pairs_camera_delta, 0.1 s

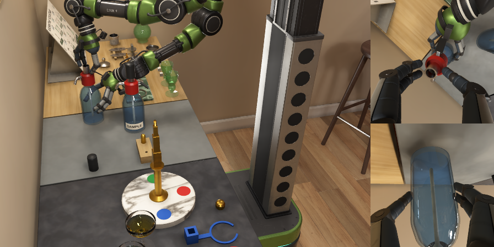R -373 -80 1664, -64 76 -8, 61 45 -65, 76, tips 0 -46 145, 12 48 147, -12 47 147. L -371 -216 1567, -23 67 70, 72 61 -34, 38, tips 0 28 145, 12 -27 147, -12 -27 146. Base. Camera 951, 0 -82 -57

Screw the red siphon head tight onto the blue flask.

R: position x=+0 y=-1 z=-1 rotation rx=+0.0 ry=+0.0 rz=+0.1 grip=-15 thumb thumb_x=+0 thumb_y=+29 thumb_z=-5 index index_x=+0 index_y=-26 index_z=-3 middle middle_x=+0 middle_y=-26 middle_z=-3 | L: position x=+1 y=+0 z=+1 rotation rx=+0.0 ry=-31.0 rz=-21.9 grip=-1 thumb thumb_x=+0 thumb_y=+0 thumb_z=+0 index index_x=+0 index_y=+0 index_z=+0 middle middle_x=+0 middle_y=+0 middle_z=+0 | base forward=+0 left=+0 turn_left=+0.0
